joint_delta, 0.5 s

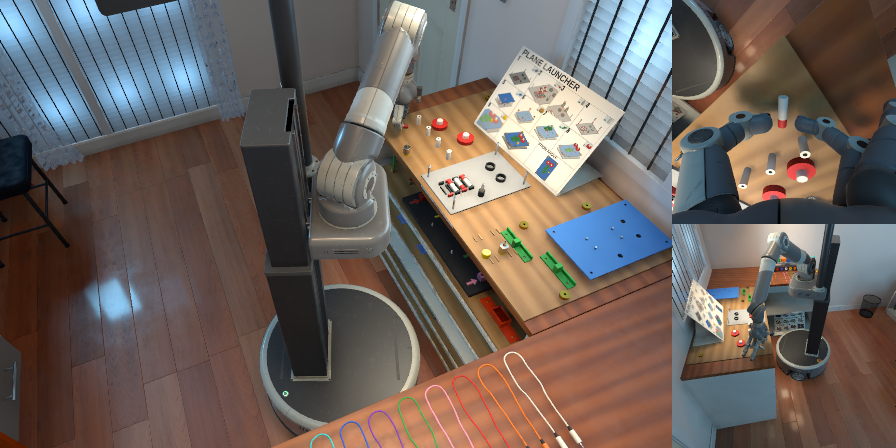R joints -62 52 16 84 -32 55 -2, 252 601 836, 0 0 -100, 32 95 0, 27, tips 0 -27 158, 30 125 157, 0 24 160, -30 124 157. Torso joints 757. Base. Camera 85 -848 1955, -5 65 -76, 100 1 -5

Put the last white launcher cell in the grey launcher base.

R505518501499502478500499t500501500i500500500m500500500r500500500
